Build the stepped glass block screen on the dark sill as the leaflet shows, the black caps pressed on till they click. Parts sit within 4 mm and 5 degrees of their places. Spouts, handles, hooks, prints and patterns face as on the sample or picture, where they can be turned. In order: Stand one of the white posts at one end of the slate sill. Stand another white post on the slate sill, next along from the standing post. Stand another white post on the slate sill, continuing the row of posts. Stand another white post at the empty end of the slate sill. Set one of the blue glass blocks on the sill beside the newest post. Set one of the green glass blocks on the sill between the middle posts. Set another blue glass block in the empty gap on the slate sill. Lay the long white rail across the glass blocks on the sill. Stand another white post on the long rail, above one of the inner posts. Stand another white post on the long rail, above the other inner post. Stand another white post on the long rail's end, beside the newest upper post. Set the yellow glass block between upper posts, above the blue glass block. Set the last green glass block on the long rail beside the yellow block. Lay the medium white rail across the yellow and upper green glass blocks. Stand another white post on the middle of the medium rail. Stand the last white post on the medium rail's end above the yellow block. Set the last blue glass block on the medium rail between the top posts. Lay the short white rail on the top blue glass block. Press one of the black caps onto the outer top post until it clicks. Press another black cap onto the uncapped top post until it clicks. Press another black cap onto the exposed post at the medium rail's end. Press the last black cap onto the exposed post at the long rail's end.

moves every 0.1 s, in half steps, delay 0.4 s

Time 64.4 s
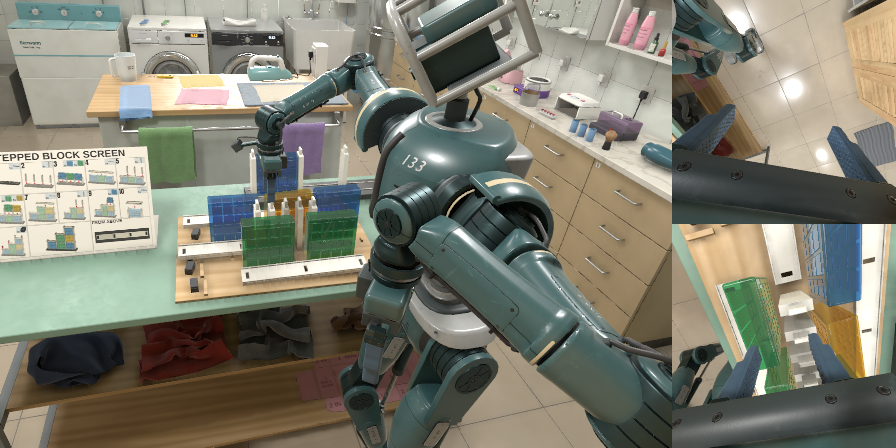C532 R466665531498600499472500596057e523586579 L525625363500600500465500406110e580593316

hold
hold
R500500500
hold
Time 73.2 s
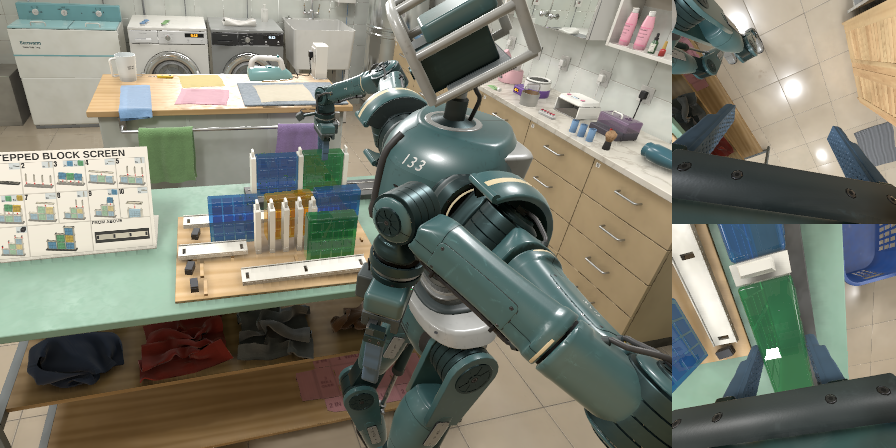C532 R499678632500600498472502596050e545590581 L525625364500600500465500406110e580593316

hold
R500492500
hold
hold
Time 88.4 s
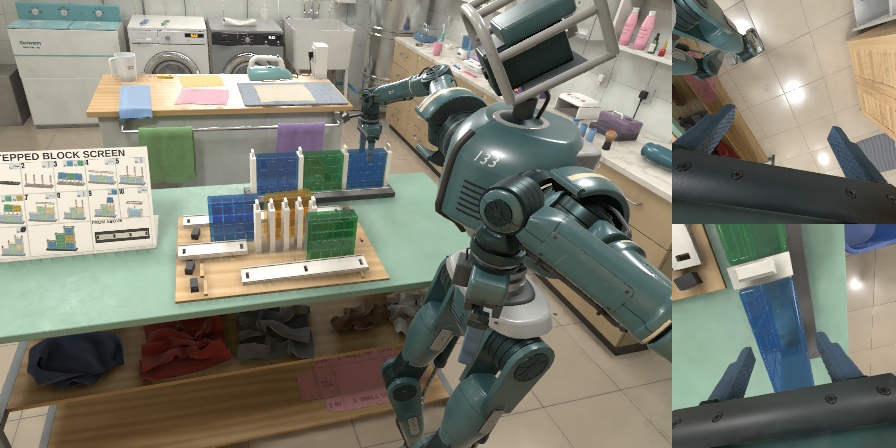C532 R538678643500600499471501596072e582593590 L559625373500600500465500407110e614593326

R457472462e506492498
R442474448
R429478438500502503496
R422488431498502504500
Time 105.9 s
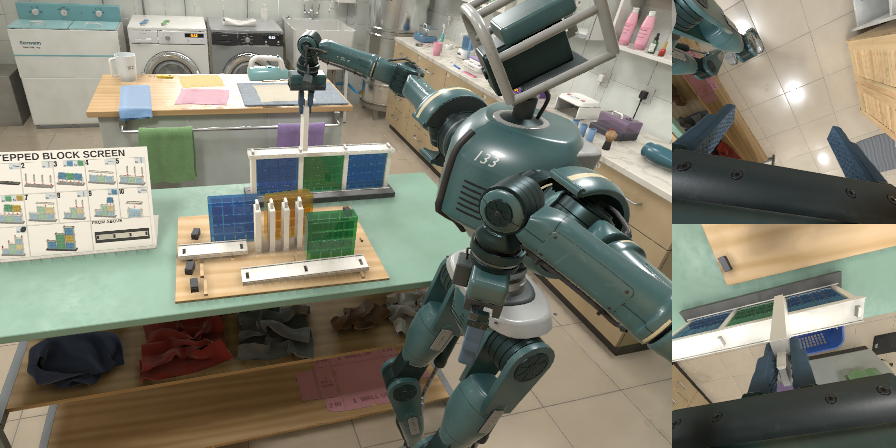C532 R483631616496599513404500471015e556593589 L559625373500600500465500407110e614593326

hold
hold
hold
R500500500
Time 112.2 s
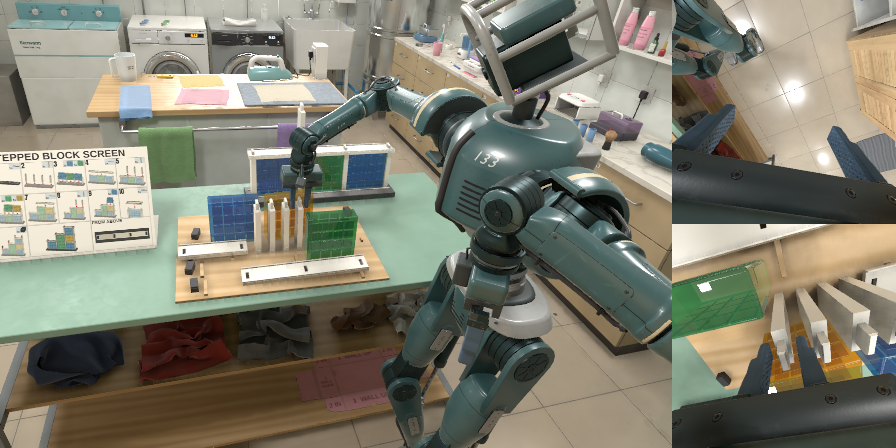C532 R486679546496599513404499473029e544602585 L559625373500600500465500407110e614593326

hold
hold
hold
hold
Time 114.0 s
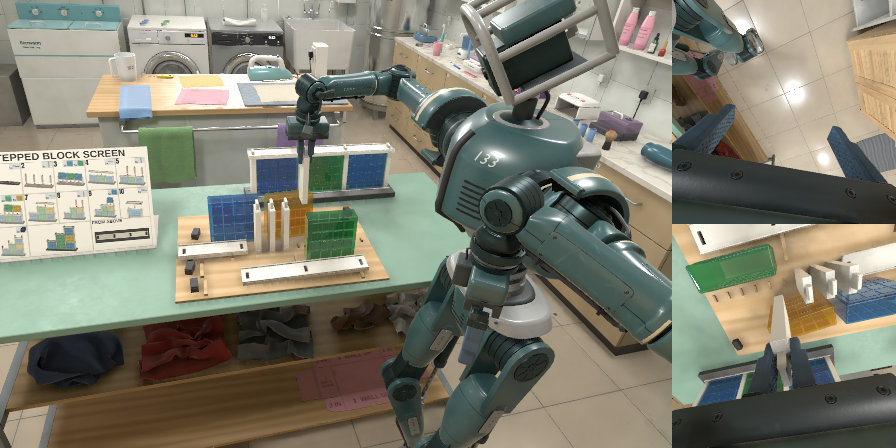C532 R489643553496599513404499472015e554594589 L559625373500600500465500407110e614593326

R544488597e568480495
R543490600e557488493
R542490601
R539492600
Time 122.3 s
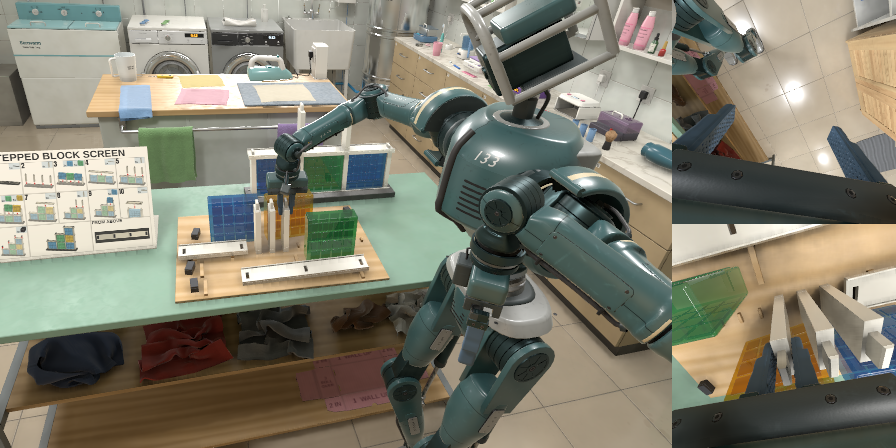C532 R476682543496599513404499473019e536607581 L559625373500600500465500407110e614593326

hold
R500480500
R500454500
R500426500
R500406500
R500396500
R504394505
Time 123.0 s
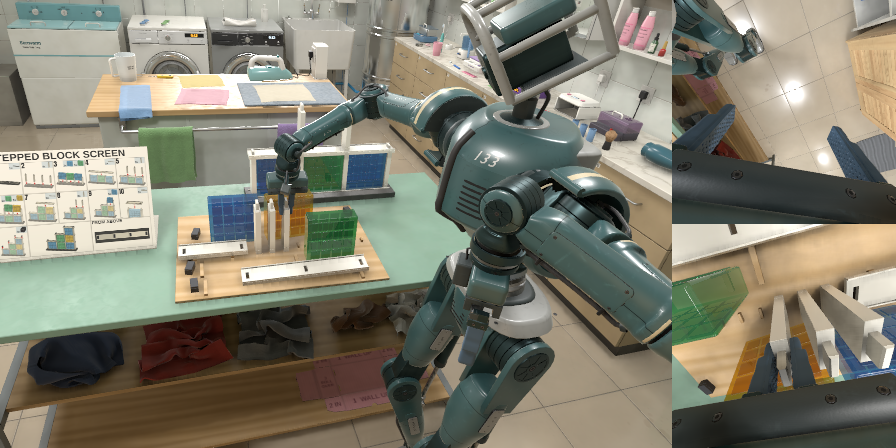C532 R476681543496599513404499473015e536606581 L559625373500600500465500407110e614593326

R512396516
R524404529
R540420548
R552440564
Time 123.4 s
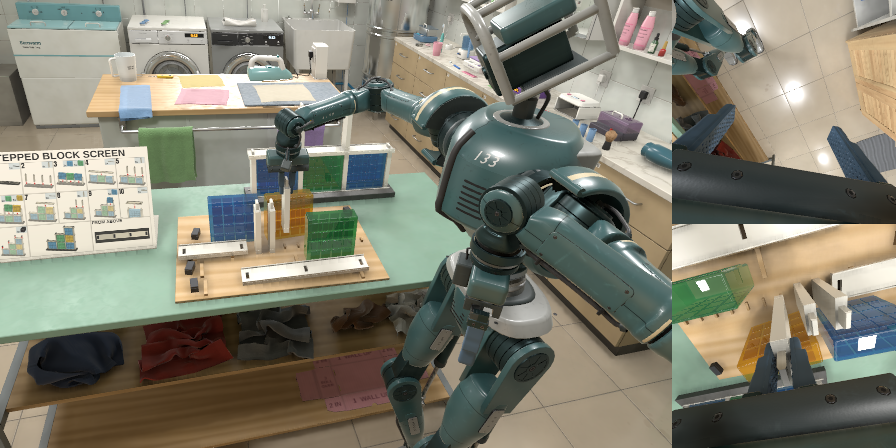C532 R476662544495599513404499473015e538602583 L559625373500600500465500407110e614593326

R563458575
R566474580e594478520
R566488580
R568496582500498500500
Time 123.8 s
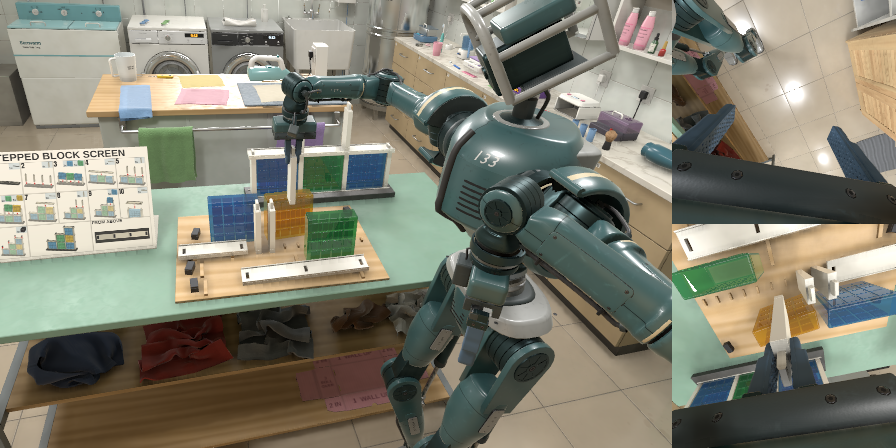C532 R481642550495599513404499473015e545597586 L559625373500600500465500407110e614593326

R569500583
R569500583
R570500585e585490487
R569500583e575496484
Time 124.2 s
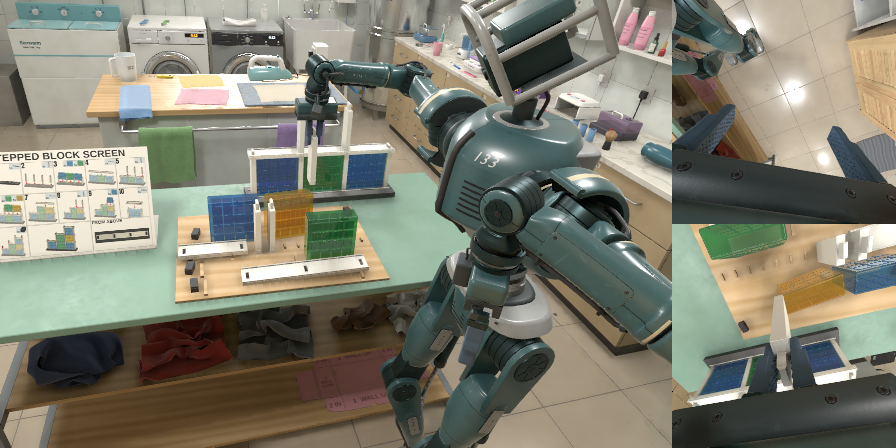C532 R495636567495599513404499473015e566592591 L559625373500600500465500407110e614593326

R566498583e569494482
R567496585e560494481
R568494582e553498481
R568494582e544500482
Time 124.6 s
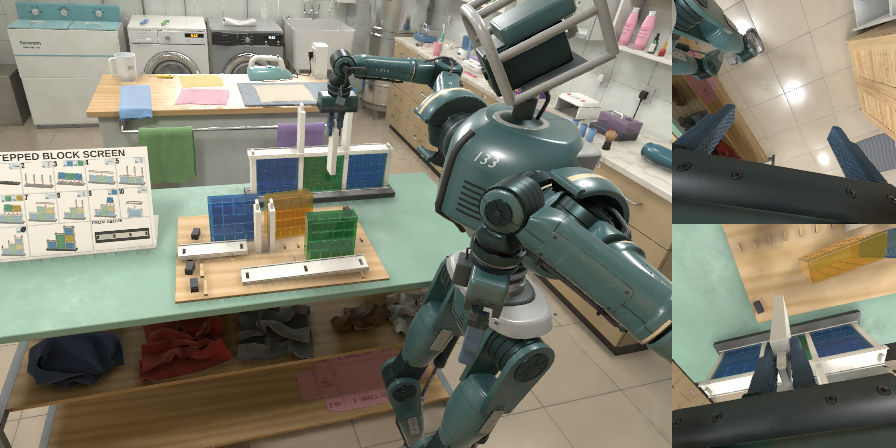C532 R510636586495599512404499472015e587587589 L559625373500600500465500407110e614593326

R567494585502498499500e534500485
R567494585e528502487
R566492583
R566490583
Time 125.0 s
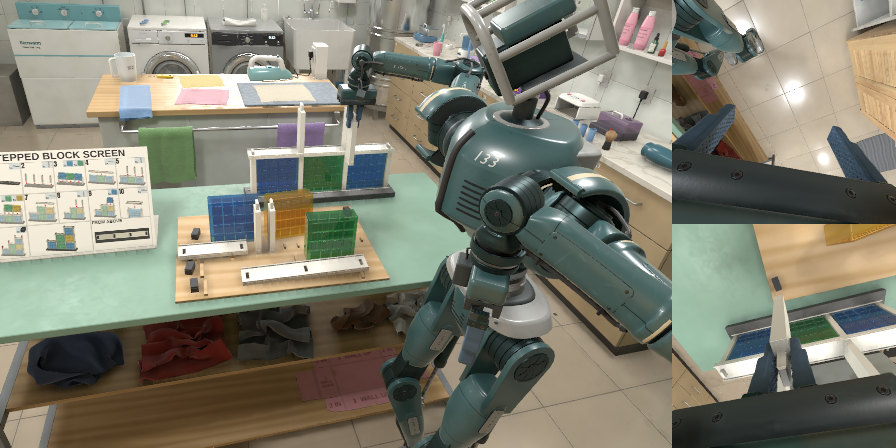C532 R524636604495599512404499472015e600587585 L559625373500600500465500407110e614593326

R566490583
R566492583
R564492580e490504507
R558492576
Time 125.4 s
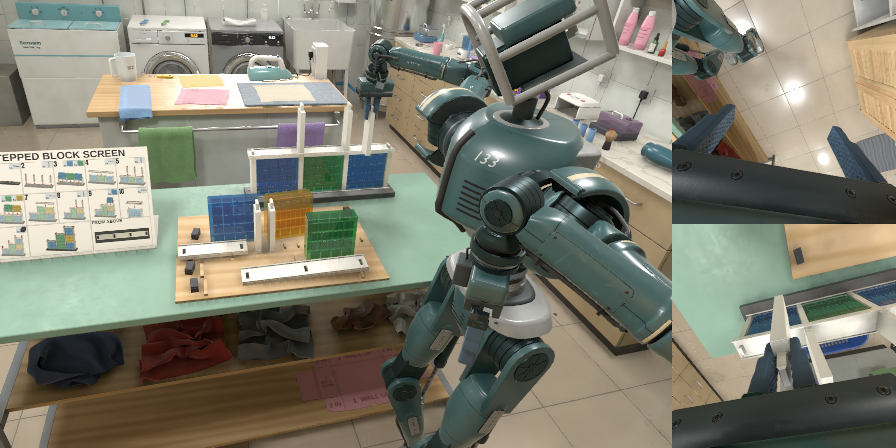C532 R538635623495599512404499471015e607587582 L559625373500600500465500407110e614593326

R543500555
R528504534
R512504516
hold
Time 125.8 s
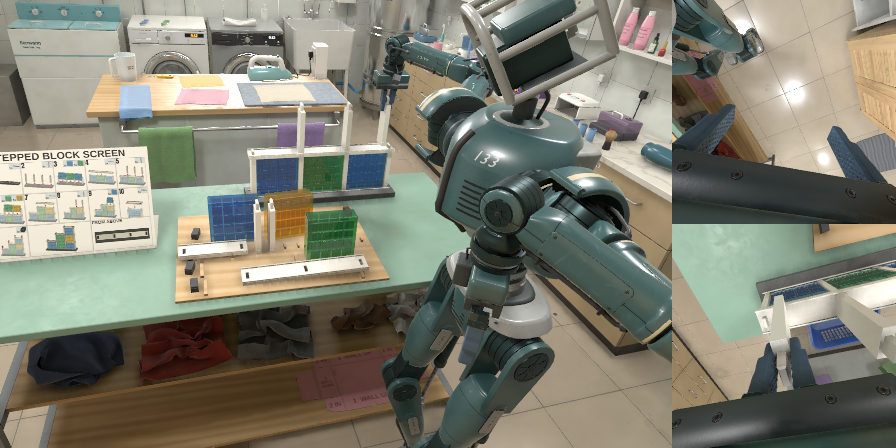C532 R552633642496599512404499471015e607587582 L559625373500600500465500407110e614593326

hold
hold
hold
R499504498
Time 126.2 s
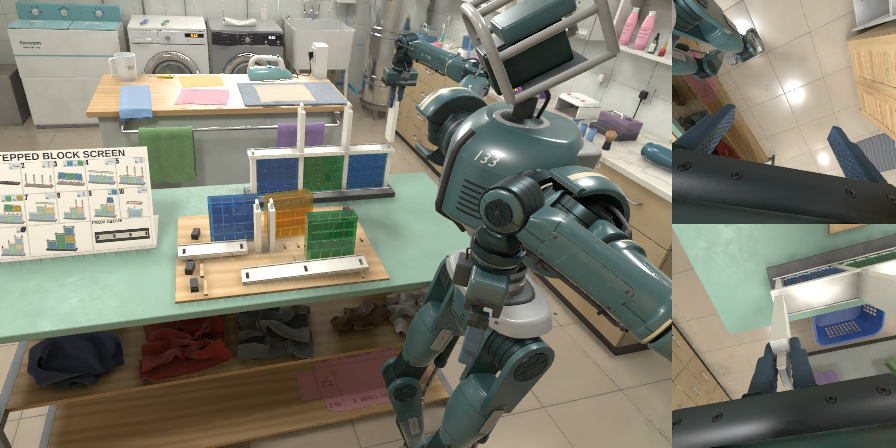C532 R558634651496599512404499471015e605587583 L559625373500600500465500407110e614593326

R499508498
R500510500
R500512500
R499512498
R499510498
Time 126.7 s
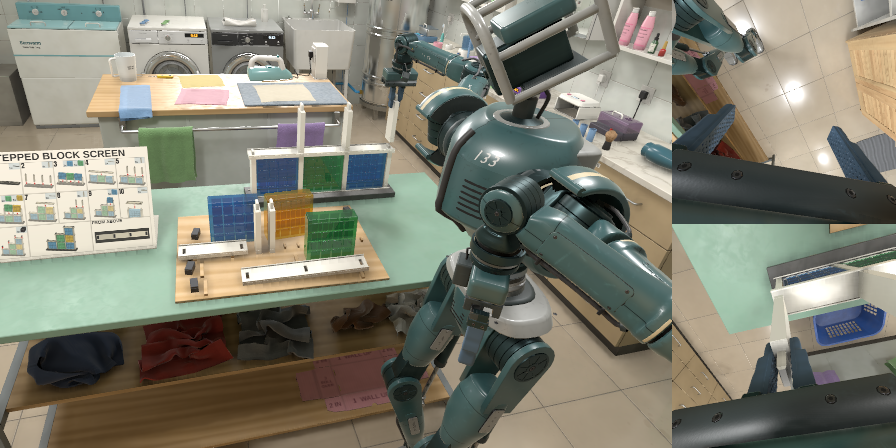C532 R558634651496599512404499471015e605587583 L559625373500600500465500407110e614593326

R500510500
R500512500
R500512500
R500510500
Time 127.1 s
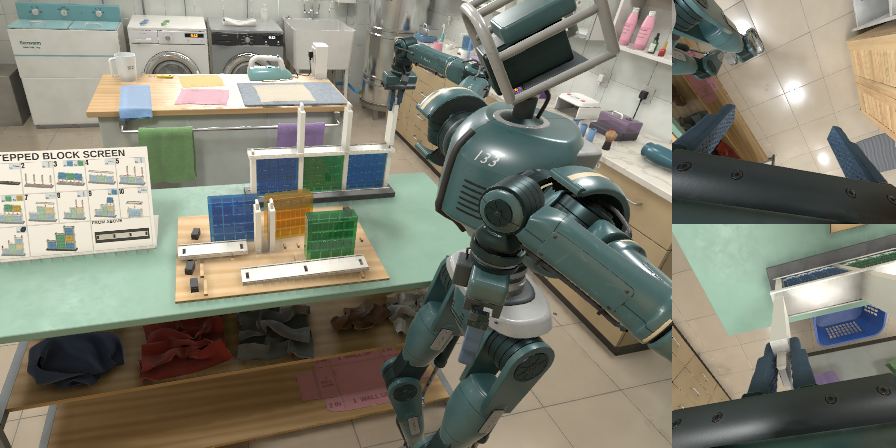C532 R558637650496599512404499471015e606588583 L559625373500600500465500407110e614593326

R500510500
R500510500
hold
R500502500
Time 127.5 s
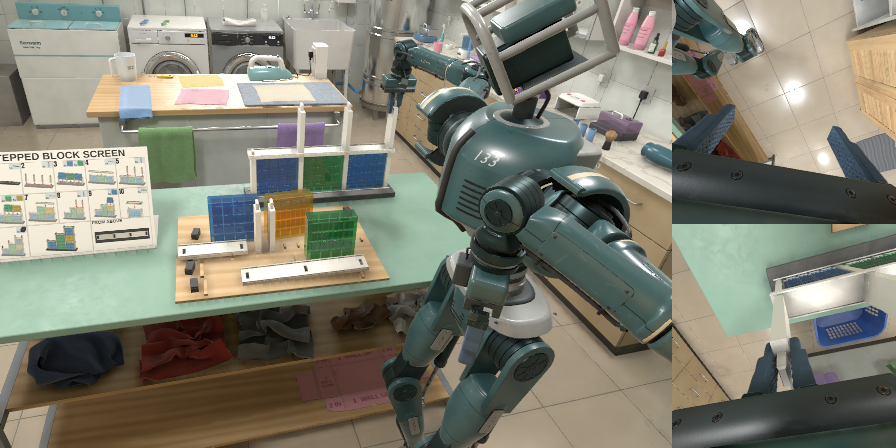C532 R558640650496599512404499471015e606589583 L559625373500600500465500407110e614593326

hold
hold
R500502500498500501514
hold
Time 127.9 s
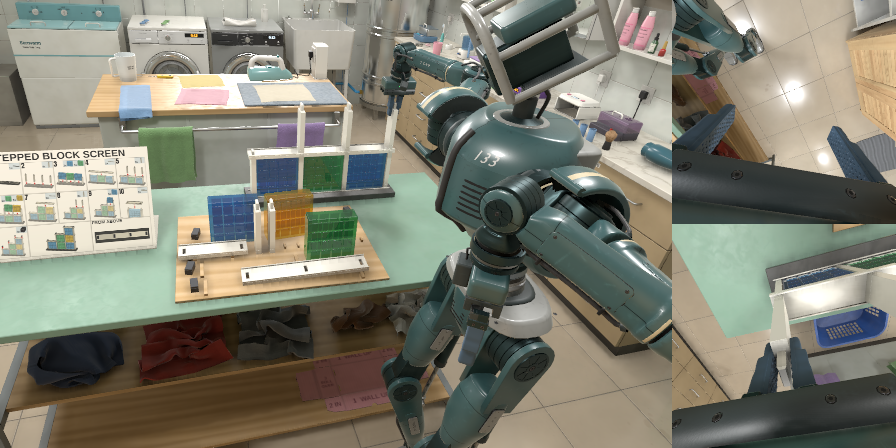C532 R558641650496599512404499471015e606590583 L559625373500600500465500407110e614593326

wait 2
R500490500
R500470500
R500452500e494486502
R499442498500502500500e493480500
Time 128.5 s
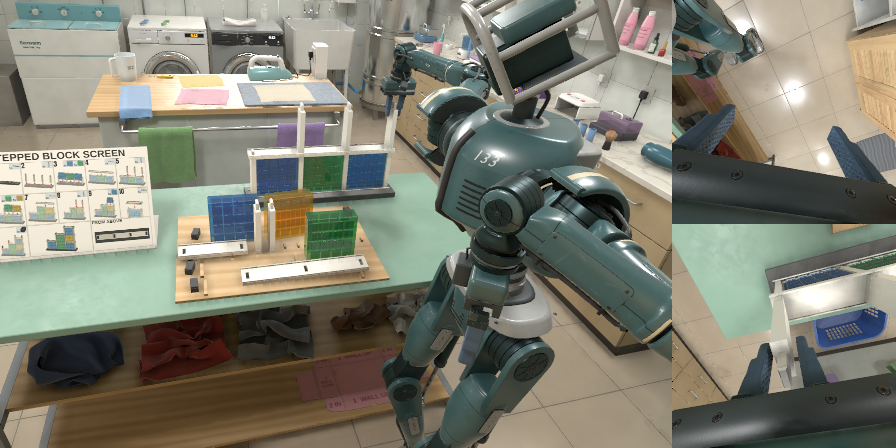C532 R558642650495599511404499471029e606590584 L559625373500600500465500407110e614593326

R495444494499506498500e490480503
R488454487499508498500e493480500
R476468478500510500540e497486500
R464478462500514500540
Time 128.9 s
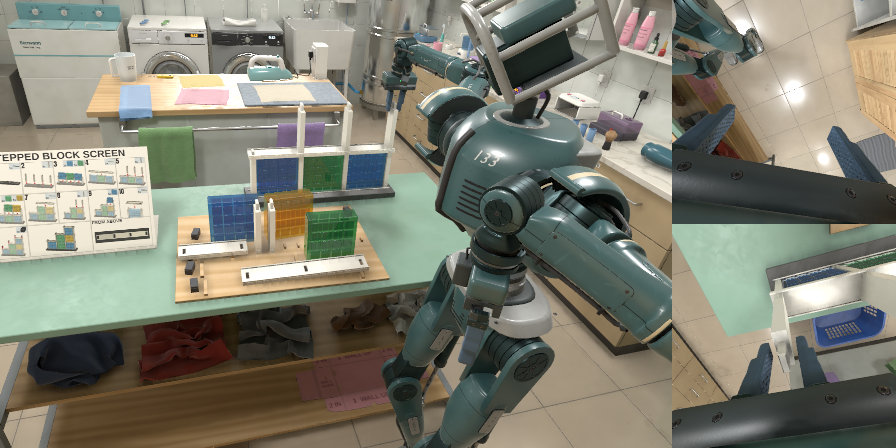C532 R558636650495599511404499471029e605588584 L559625373500600500465500407110e614593326

R451486447497520500539
R436498433497526500500
R426510423497530500500
R425518421496534501500
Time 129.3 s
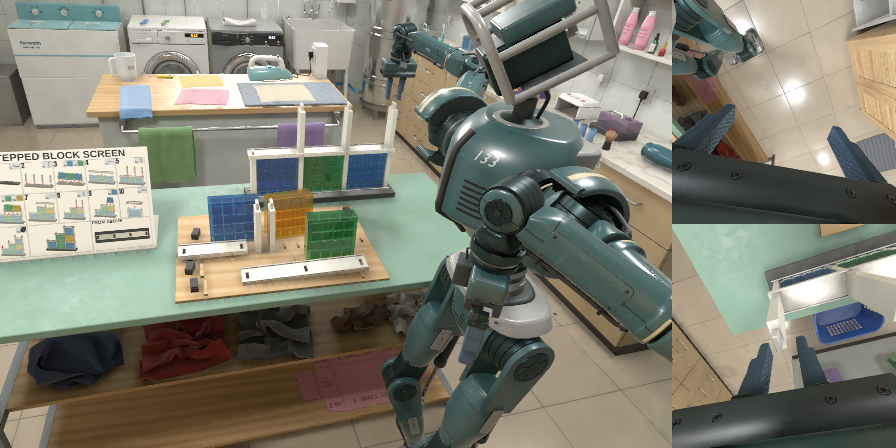C532 R556626648497599511403499477033e604584584 L559625373500600500465500407110e614593326

R426524423496536501500e474504512
R427530424496538501500e472510513
R429534428496538501500e466512515
R431540429497538502500
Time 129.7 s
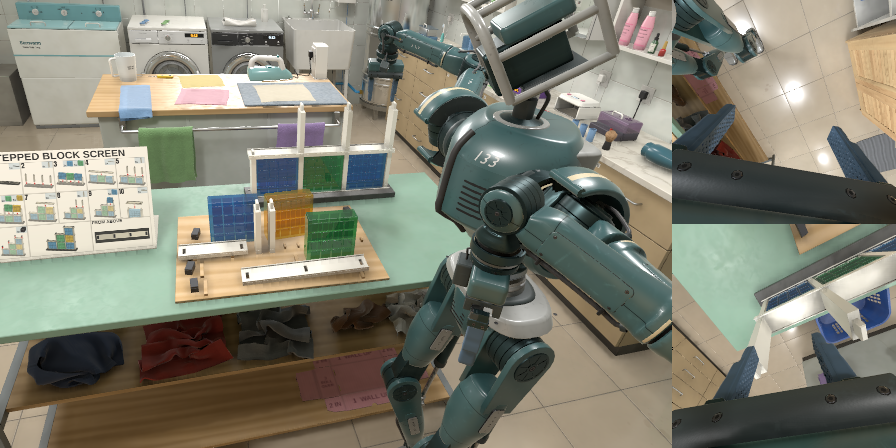C532 R543625633500599511400500495069e603582583 L559625373500600500465500407110e614593326

R435542431497538502500
R436544433496538501500
R436546433495538504500
R436550433495538504500
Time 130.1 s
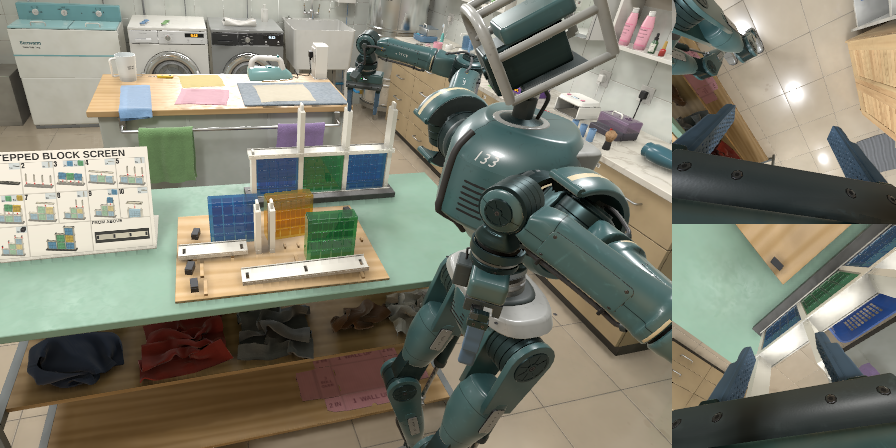C532 R528630616502600508403500523072e597583586 L559625373500600500465500407110e614593326

R436552433497538502500
R435554436497538502500
R434556434498538504500e433524507
R434558434498538504500e434528504
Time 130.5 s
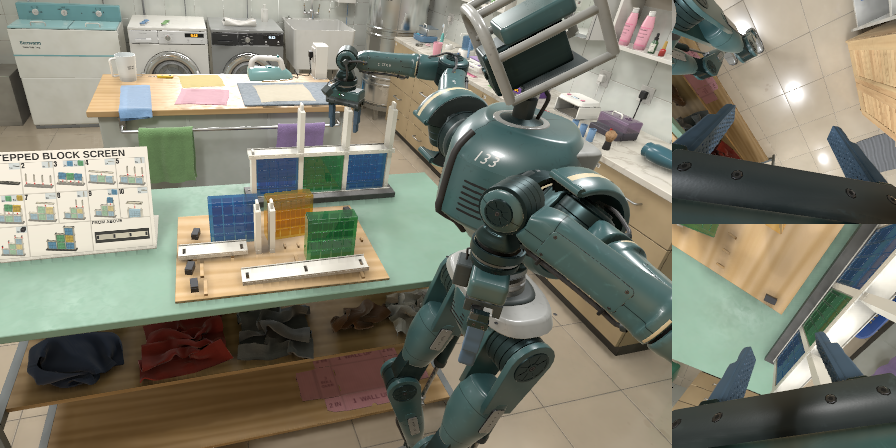C532 R514640601503600504413500549072e587584589 L559625373500600500465500407110e614593326

R433558433498536504500
R436560433500534503500
R437558435500530503500
R437556437498526504500
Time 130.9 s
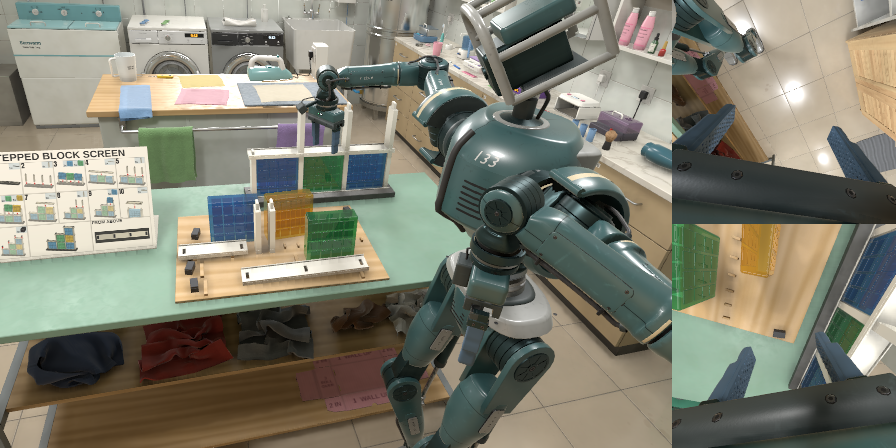C532 R500651586503600502430501571072e574588591 L559625373500600500465500407110e614593326

R445550446498522504500
R458538456498516501500
R474522475500510500500
R489510488
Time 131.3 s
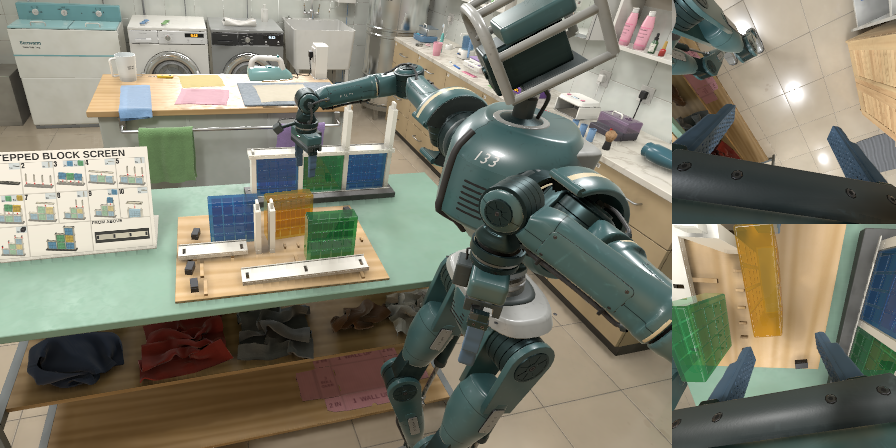C532 R488662573501600501448500585072e557594589 L559625373500600500465500407110e614593326

R498502497
hold
hold
R500514503
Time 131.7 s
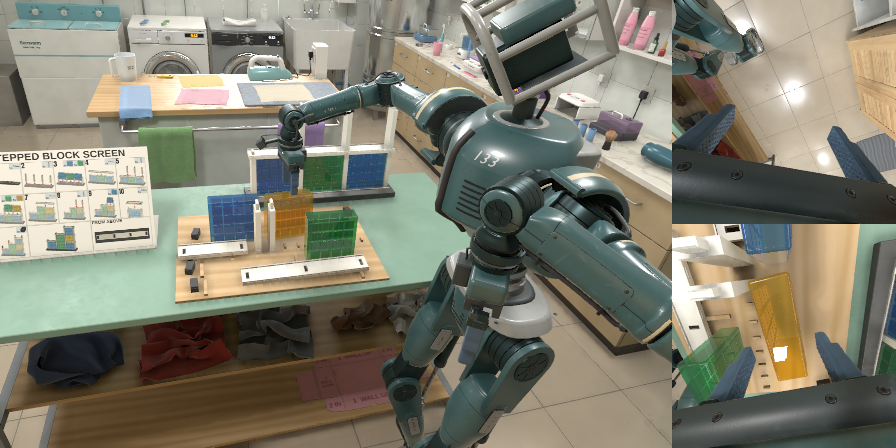C532 R477672561500600500462500592072e546599586 L559625373500600500465500407110e614593326

R500532503
R500546500
R502548499
R500540500
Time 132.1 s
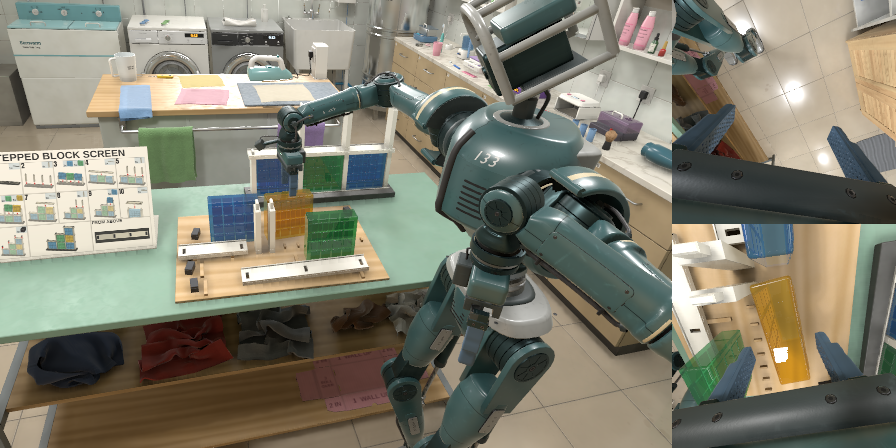C532 R477673561500600500462500592072e546599586 L559625373500600500465500407110e614593326

R500530500498500501460
R500516500498500501460
R500508500500500500460
R500502500500500500460
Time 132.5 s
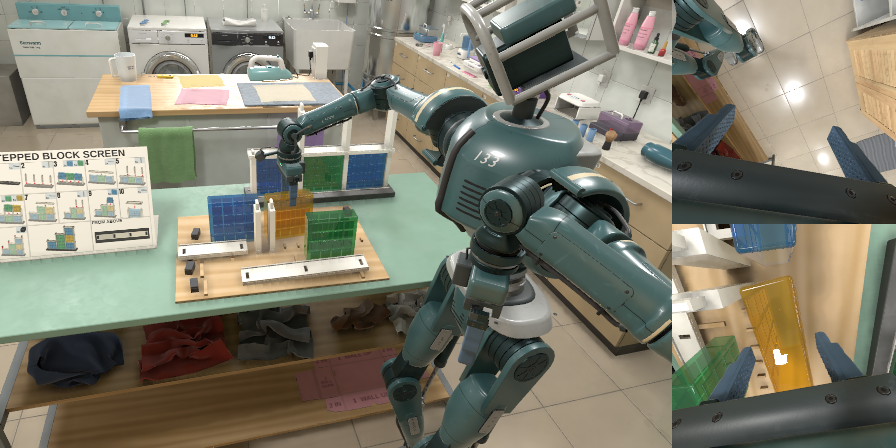C532 R477682561500600500462500592072e544601585 L559625373500600500465500407110e614593326

R500500500500500500460
R500500500500500500490
R500500500500500500490
R500500500500500500490
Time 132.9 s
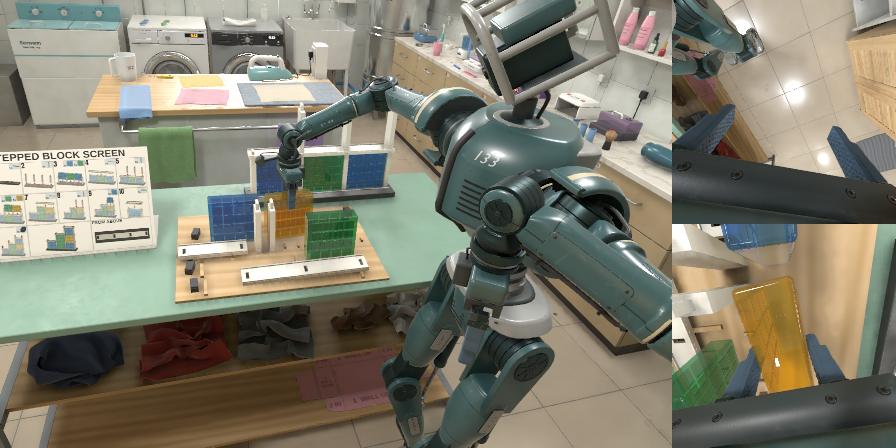C532 R477685561500600499462501592050e543602585 L559625373500600500465500407110e614593326

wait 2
R500480500
R500458500
R497424500
R500396497
R499384498
R500386500
R501394502
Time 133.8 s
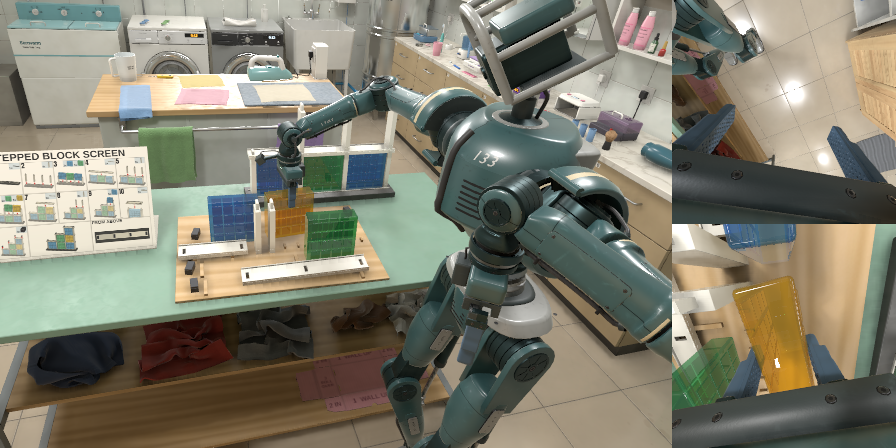C532 R477684561500600499462501592050e544601585 L559625373500600500465500407110e614593326

R506404505
R527420523
R549442543
R567458560501502502500e575484517
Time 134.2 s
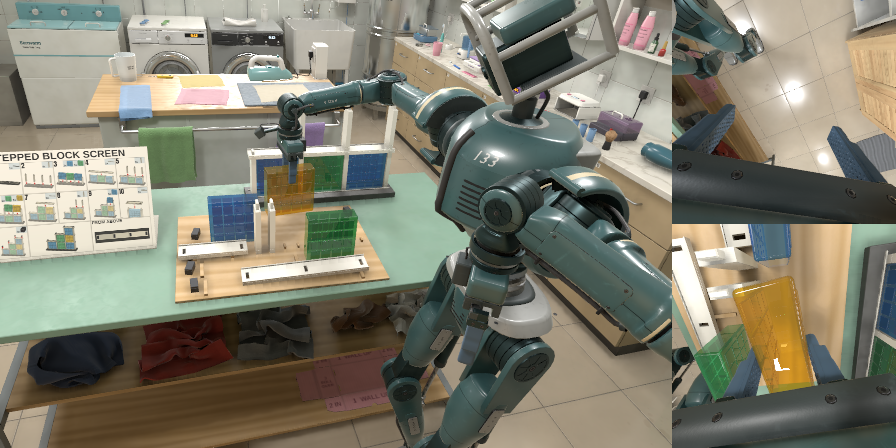C532 R477661561500600499462501592050e548597587 L559625373500600500465500407110e614593326

R576470566
R578478569500504500500
R580480568
R580482568502504499500
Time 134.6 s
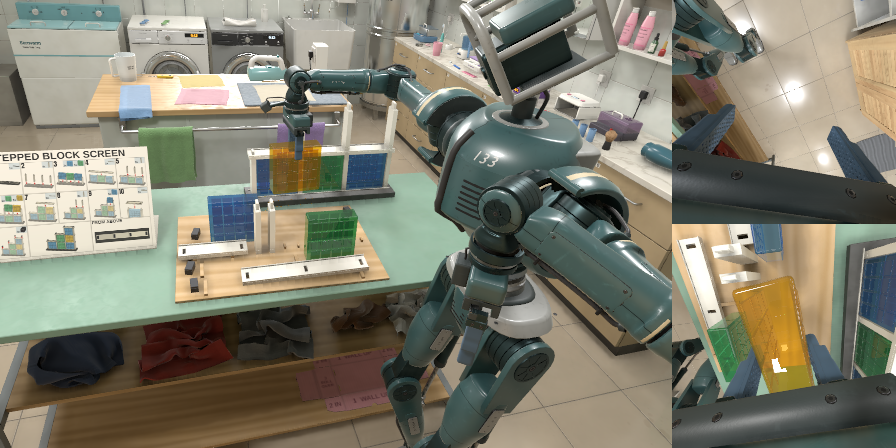C532 R481646565500600499462500592050e555594589 L559625373500600500465500407110e614593326

R579484571502504499500e578490492
R578484569500504500500e573494488
R579484571500504500500e571492485
R579484571500504500500e563494484
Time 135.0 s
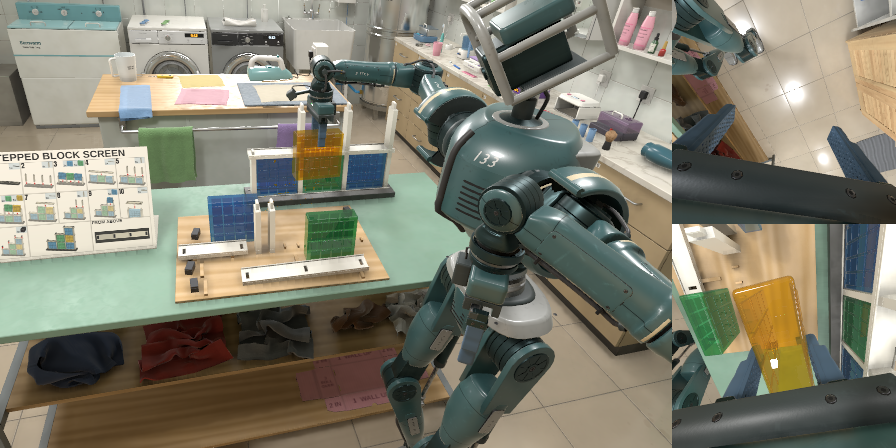C532 R498642582499600499464501593050e574590591 L559625373500600500465500407110e614593326

R578484569500504500500
R577484568502504499500
R578484569502504499500
R576484566500504500500
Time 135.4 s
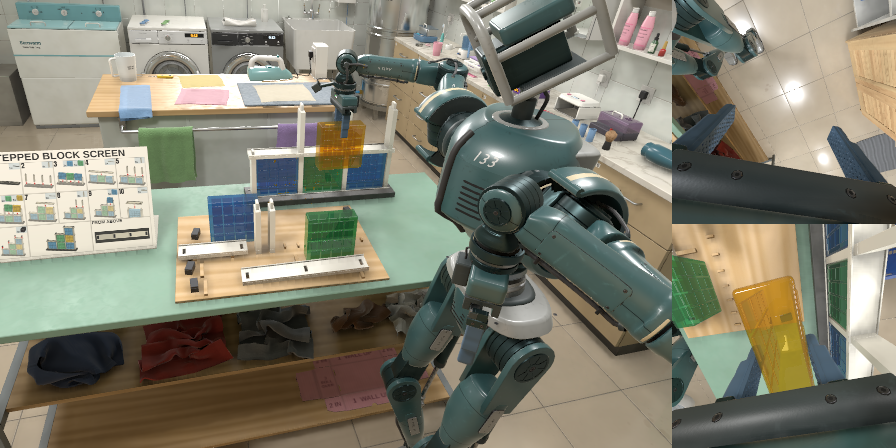C532 R515640598499600499466501594050e591588589 L559625373500600500465500407110e614593326

R569484561500504500500e526502488
R556486549
R539488533
R519488516
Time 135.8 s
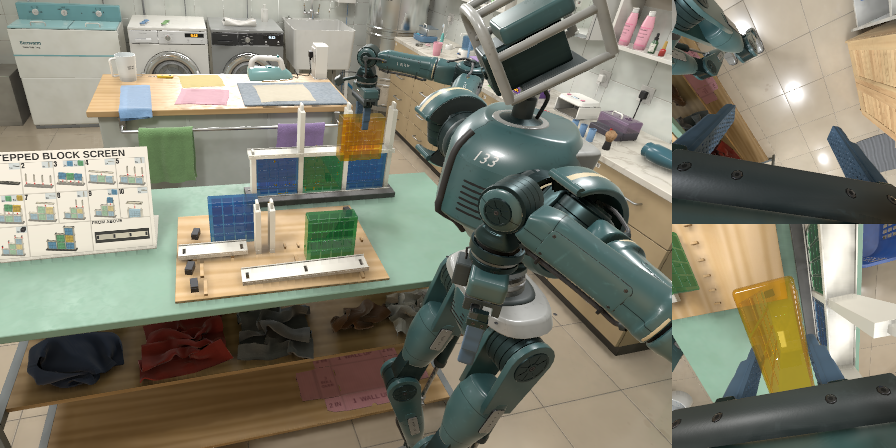C532 R532639614499600499469501595050e602587585 L559625373500600500465500407110e614593326

hold
hold
hold
hold
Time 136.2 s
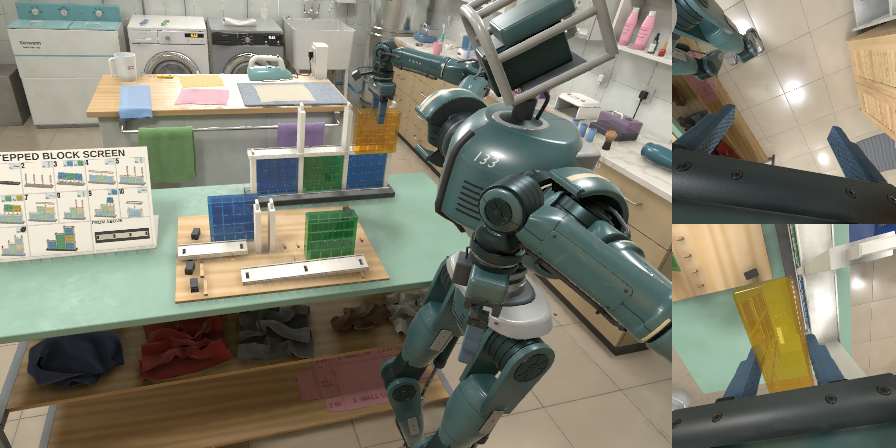C532 R544638625499600498471502596050e606587583 L559625373500600500465500407110e614593326

hold
R499492496
hold
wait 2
R499502508
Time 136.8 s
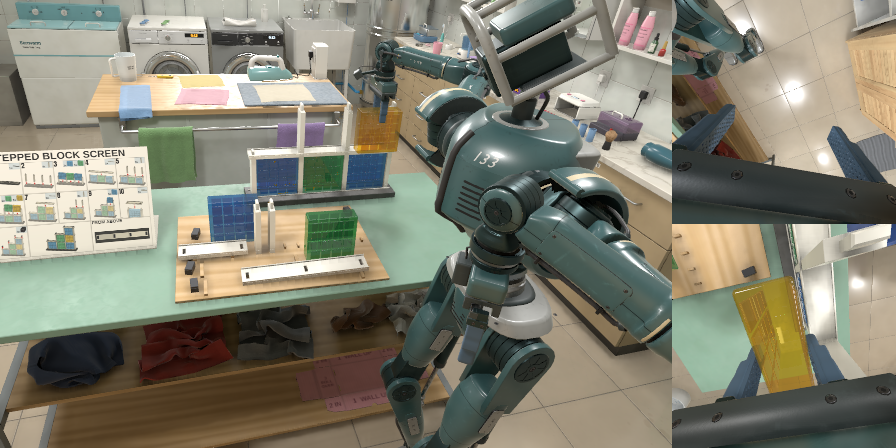C532 R544638626500600498471501596050e606587583 L559625373500600500465500407110e614593326

R494512519500502500500
R492512523
R491504522
R495498516
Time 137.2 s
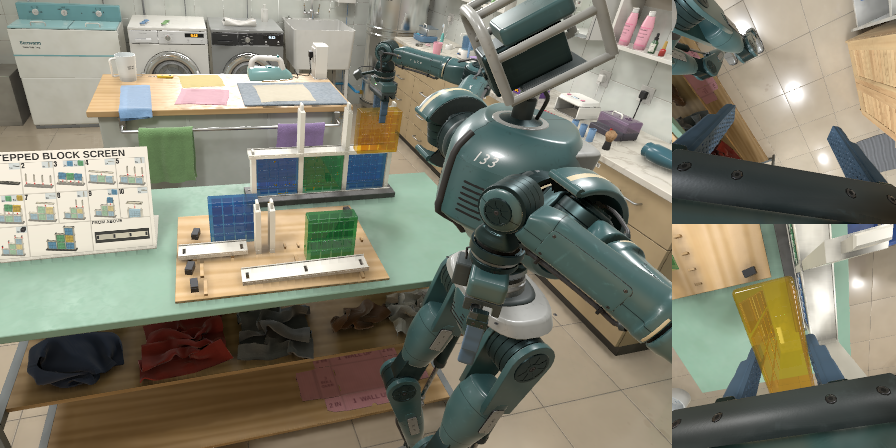C532 R544638626500600498471501596050e606587583 L559625373500600500465500407110e614593326

R498494514
R498492514
R495492511
R498492504
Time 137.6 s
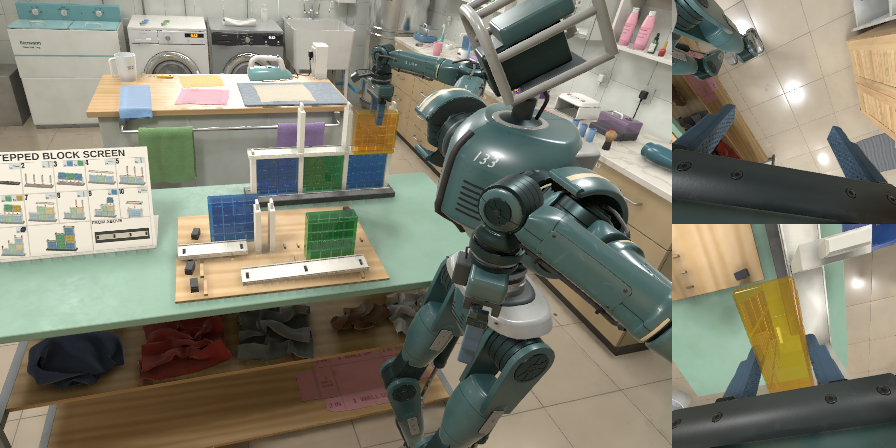C532 R542641631499600498471502596050e602588585 L559625373500600500465500407110e614593326

hold
hold
hold
R499490508
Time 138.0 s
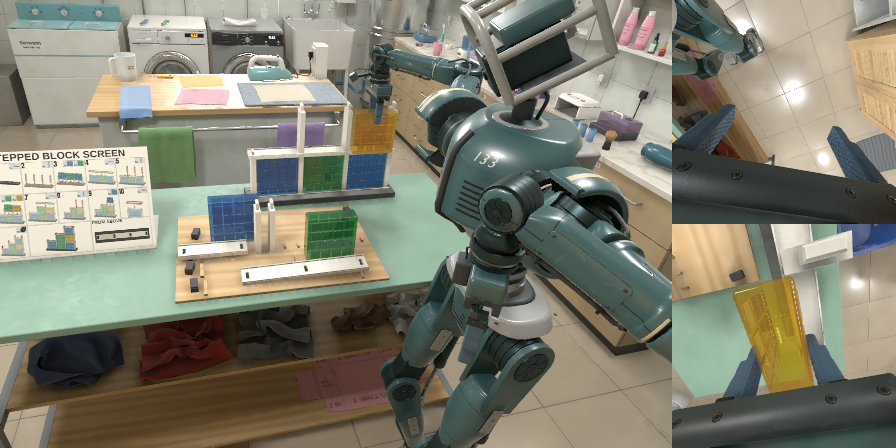C532 R541642634500600498471502596050e600588586 L559625373500600500465500407110e614593326

R495490521
R491492529
R490492530
R491492529
R495492524
